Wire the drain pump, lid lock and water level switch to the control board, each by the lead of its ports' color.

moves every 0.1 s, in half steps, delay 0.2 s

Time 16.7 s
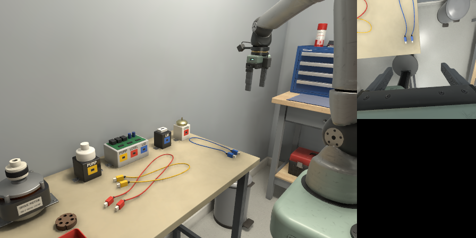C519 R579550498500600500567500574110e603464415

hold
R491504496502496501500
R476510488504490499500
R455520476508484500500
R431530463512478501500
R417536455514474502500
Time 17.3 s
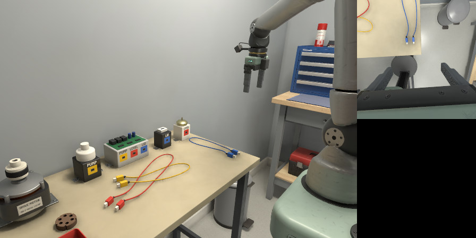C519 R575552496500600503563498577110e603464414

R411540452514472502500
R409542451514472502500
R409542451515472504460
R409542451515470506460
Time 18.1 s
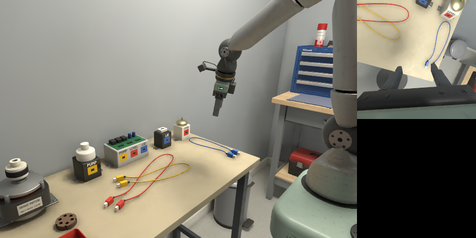C519 R536570475490597522527481594050e598464410

R407544453512470509500
R409544451512470509500
R409544451512468509500
R411544452512470509500
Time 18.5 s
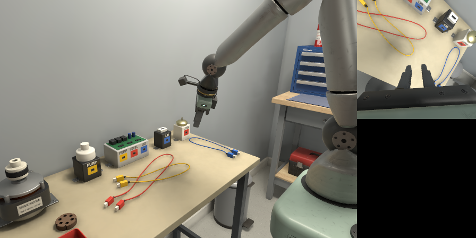C519 R516579465479594528506472596022e589466413

R411546452510470511500
R409546451510468511500
R411546454510468511500
R411548452510470511500
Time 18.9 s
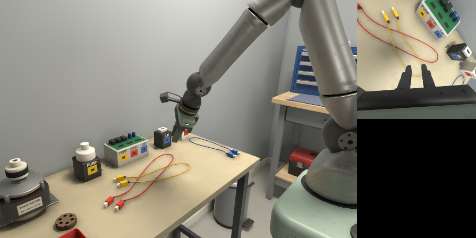C519 R495590454466589529486464592022e575470414

R411548454509470513500
R411550454509468513500
R414550457509468513500
R421550463507472512500
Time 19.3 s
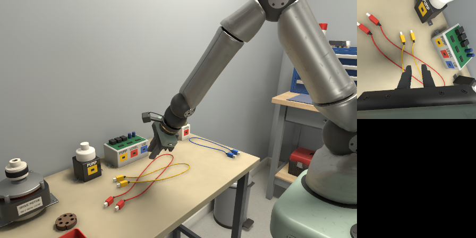C519 R475601443452584525468456584022e557479405

R430548467505476512500
R448542476504484509500
R471534486501492504500
R486520496
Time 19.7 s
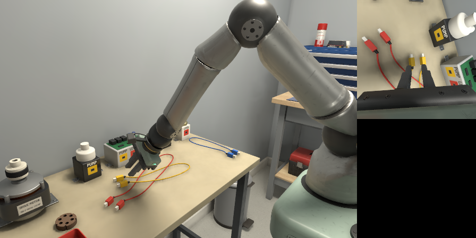C519 R459612434441579518455450574022e540493390

R496508501
hold
hold
hold
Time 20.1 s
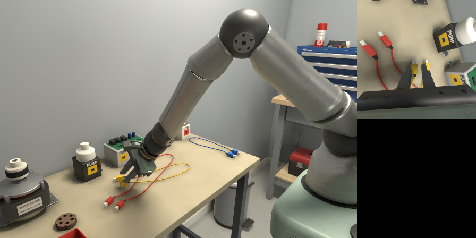C519 R456616433440578517454449573022e535499388

R499512502502500501500
R501524502501498502500
R499526502
R499522502
R500518500
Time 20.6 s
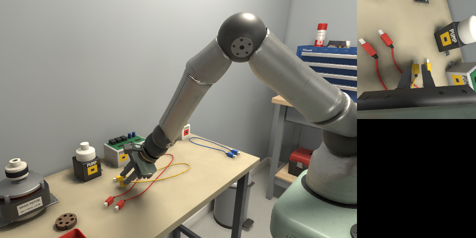C519 R456619433439577517454448572022e534501386

R500512500
R498504506
R496502509
R493504513
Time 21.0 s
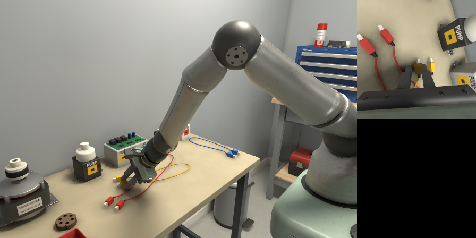C519 R456622433438577517454448572022e531505385

R493504511499500498500
R496504509491500494500
R497504505484500490500e512478588
R498504506483500487500e516480597
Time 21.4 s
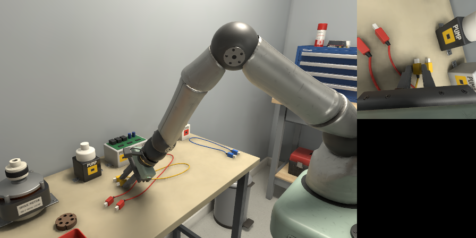C519 R455622435439577516454448572022e531505388

R497502503482500489500e517488591
R497502503484500490497
R495500503482500491509e509502554
R495500503476500488500e492512506
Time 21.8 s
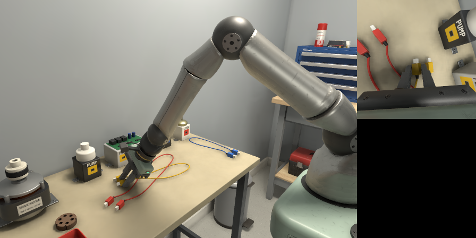C519 R455623436446584506450462578022e534501407

R500504500474500483500
R501506502472500480500
R501508502474500481500
R499510502481500487500
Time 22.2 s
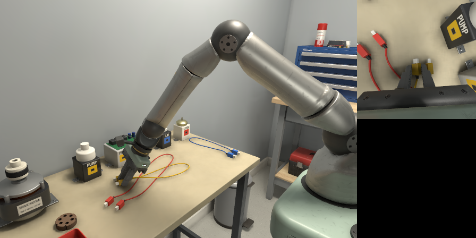C519 R454623437454588492447480583022e533503412

R499510502487500493497
R499506502495500497496
R500504500498500499509
hold
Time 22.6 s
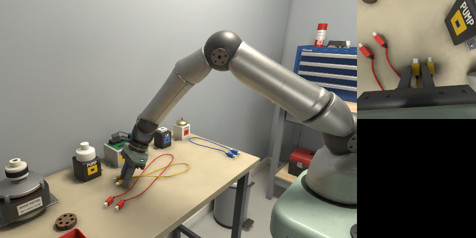C519 R454625437464591478446499584021e529509413

hold
hold
hold
R500500500
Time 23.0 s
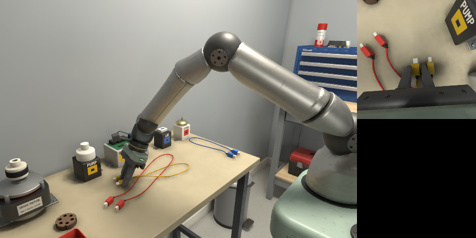C519 R454625437464590477446500584021e529510414

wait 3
R500500500500500500510
R500500500500500500503
R499498498503500503500
R501492496514500510500
R504486493525500515500
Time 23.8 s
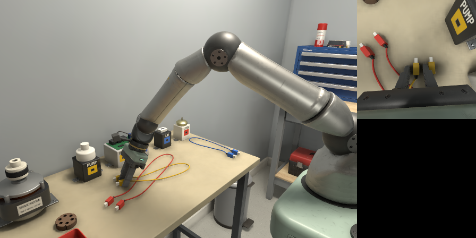C519 R454625437464590477446500584024e529510414

R504482491530500518500
R504482493528500518500
R503484495523500514500
R508490494518500509500e523478525
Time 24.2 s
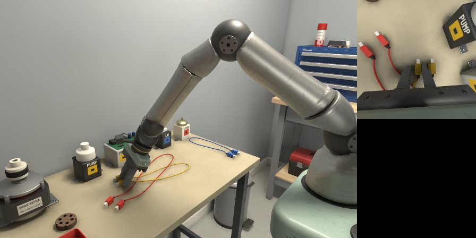C519 R455622435453588494447478582024e533503411

R513500491514500504500e499490463
R506492493514500508497e482502394
R496480491521500516496e484508363
R499474496526500519500e491516367
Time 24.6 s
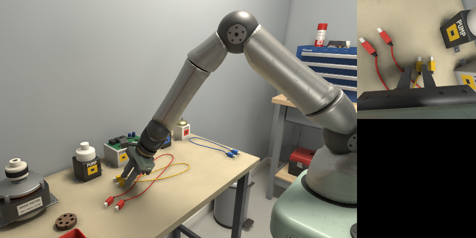C519 R457620434448585505449464578024e537498410

R499480498519500513500e496514412
Re498506467
hold
hold
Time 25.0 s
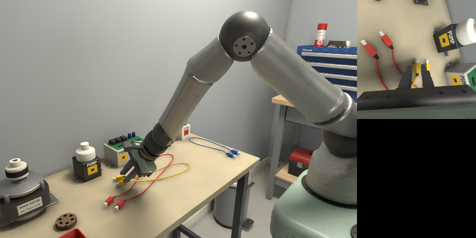C519 R456616433439578517454448572020e535500385

hold
hold
R497498503498504499500
R495496505498508499500
R494496507
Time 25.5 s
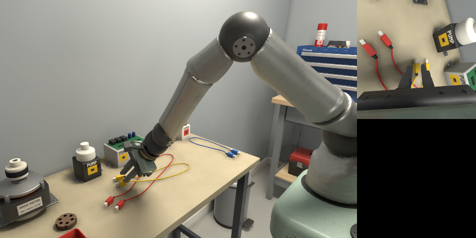C519 R456616433439578517454448572020e535500385

R495500505
hold
hold
R500500500
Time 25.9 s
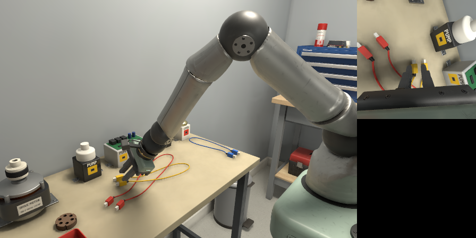C519 R455615434440578519456449574020e535500386

hold
R500502500
R500514500
R500526500
R498528499
R500524500
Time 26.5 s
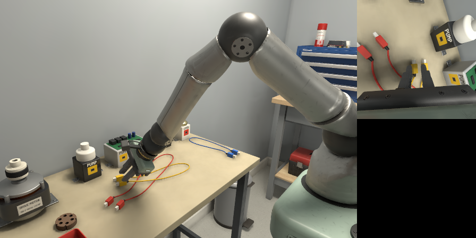C519 R455617434440578519456449574020e534501386

R500518500
R499514502
R497508505
R494506509
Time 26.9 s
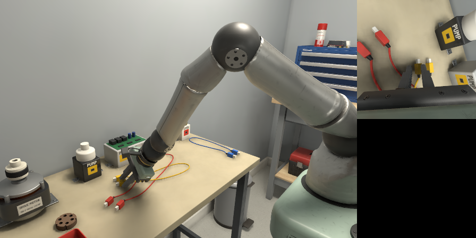C519 R455622434440578519456449574020e531506384

R493506513
R493508511496500499500
R496510507489500493500
R499508504484500490500e510478589
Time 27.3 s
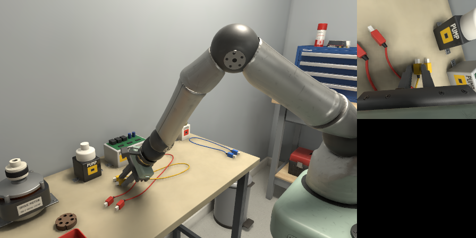C519 R454622436440577519457448574020e530506385

R499508502480500489500e517480602
R497502503482500489503e519484600
R498502501486500492503
R495500503483500493497
